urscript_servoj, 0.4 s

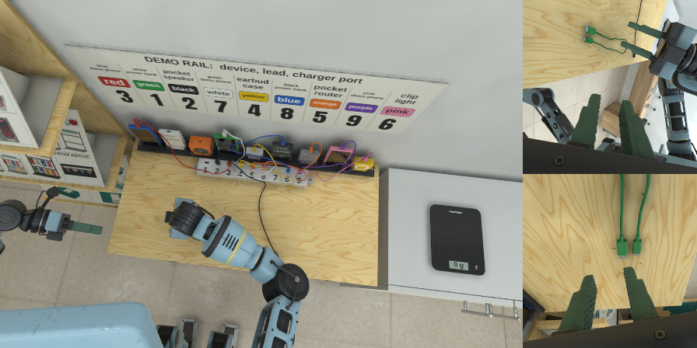R joints 79 15 -63 97 60 -86 -23, 490 31 93, 12 37 -92, -99 -1 -14, 32. L joints 65 71 -51 112 130 -61 20, 418 227 176, -1 -86 -51, 0 -51 86, 22. Torso joints 450. Base. Camera 343 -249 1123, 30 4 -95, 12 -99 0
servoj([1.3748, 0.2603, -1.0956, 1.6882, 1.0465, -1.5017, -0.4024]) # right
rq_move(181) # right
servoj([1.1389, 1.2475, -0.8835, 1.9475, 2.2731, -1.0583, 0.3414]) # left
rq_move(203) # left
set_torso([0.450])
set_base([0.000, 0.000, 0.0000])

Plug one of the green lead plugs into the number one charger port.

servoj([1.2766, 0.2523, -1.0725, 1.6182, 1.0795, -1.4329, -0.3636]) # right
